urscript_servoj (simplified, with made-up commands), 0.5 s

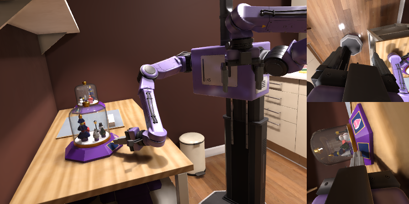R joints 88 6 44 73 -2 135 2, 592 -235 54, 44 -88 -19, -8 17 -98, 1. L joints 149 68 57 127 79 119 -121, 362 250 302, 0 0 -100, 71 -71 0, 94. Torso joints 756. Base. Camera 1022 619 459, -60 -76 -24, -77 63 -10
right: servoj([1.5395, 0.1049, 0.7756, 1.2750, -0.0369, 2.3511, 0.0402])
right: rq_move(252)
left: servoj([2.6039, 1.1886, 1.0012, 2.2248, 1.3834, 2.0847, -2.1038])
left: rq_move(0)
set_torso([0.756])
set_base([0.000, 0.000, 0.0000])

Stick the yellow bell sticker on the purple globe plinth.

right: servoj([1.5368, 0.1141, 0.7783, 1.2761, -0.0389, 2.3400, 0.0448])
right: rq_move(250)
set_base([0.000, 0.000, 0.0001])
